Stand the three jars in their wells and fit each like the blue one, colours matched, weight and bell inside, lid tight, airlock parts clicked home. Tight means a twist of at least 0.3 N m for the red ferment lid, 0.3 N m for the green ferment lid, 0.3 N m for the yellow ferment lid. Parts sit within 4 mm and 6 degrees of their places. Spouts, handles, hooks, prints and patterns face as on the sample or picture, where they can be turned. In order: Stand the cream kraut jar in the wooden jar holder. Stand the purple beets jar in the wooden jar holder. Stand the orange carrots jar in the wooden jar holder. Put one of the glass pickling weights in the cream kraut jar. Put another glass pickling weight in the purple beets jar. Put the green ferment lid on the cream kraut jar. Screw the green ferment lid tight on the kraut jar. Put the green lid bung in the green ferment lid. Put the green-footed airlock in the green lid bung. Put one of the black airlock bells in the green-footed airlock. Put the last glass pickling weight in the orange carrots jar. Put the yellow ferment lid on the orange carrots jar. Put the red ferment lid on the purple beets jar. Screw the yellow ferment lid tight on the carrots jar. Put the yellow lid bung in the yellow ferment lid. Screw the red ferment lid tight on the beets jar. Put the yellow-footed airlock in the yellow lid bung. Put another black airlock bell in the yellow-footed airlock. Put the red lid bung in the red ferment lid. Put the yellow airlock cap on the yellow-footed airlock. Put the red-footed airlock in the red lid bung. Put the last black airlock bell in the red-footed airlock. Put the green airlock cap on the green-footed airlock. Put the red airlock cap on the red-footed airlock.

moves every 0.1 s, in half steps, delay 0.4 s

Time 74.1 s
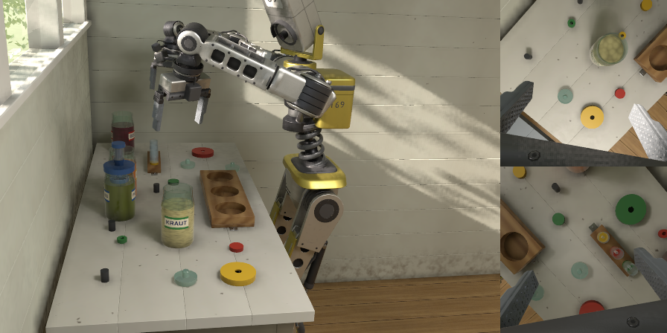C520 R430605738491597476406500533110e487569798 L461588569483597520576500565110e536562557

L489580553499502498500
L489586559499504498500
L491588560
L493586560501502502500
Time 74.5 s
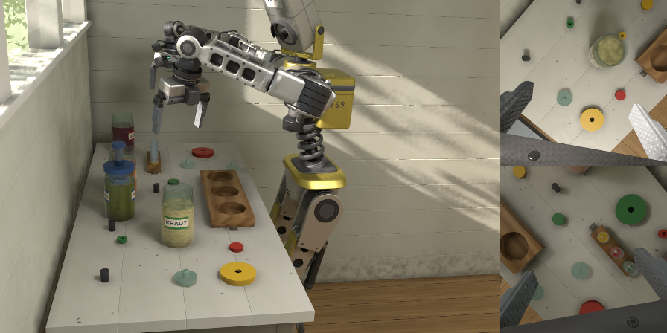C520 R430605738491597476406500533110e487569798 L460594573484597519577500564110e537565557

L493586560502504501500e486510502
L495586559502504501500
L496582555
L499568542502502501500
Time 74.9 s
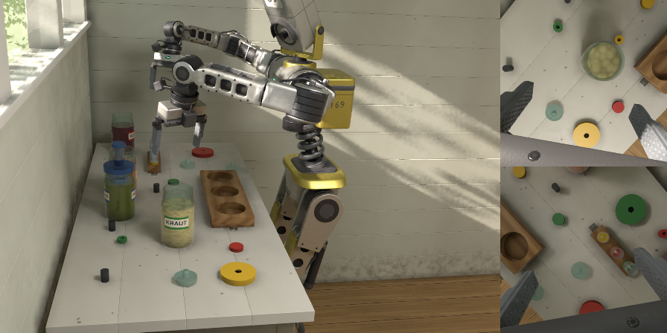C520 R430605738491597476406500533110e487569798 L458613586485597519578500563110e535569556

L498550525502504501500
L499526513
L499508504
hold
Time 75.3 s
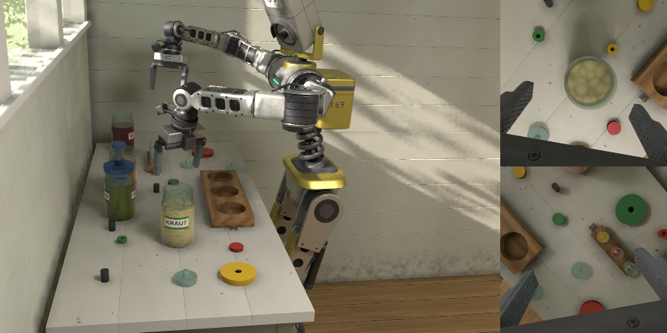C520 R430605738491597476406500533110e487569798 L457630598485597520579500561110e530571557

hold
L502520499
L502540499
L502550499
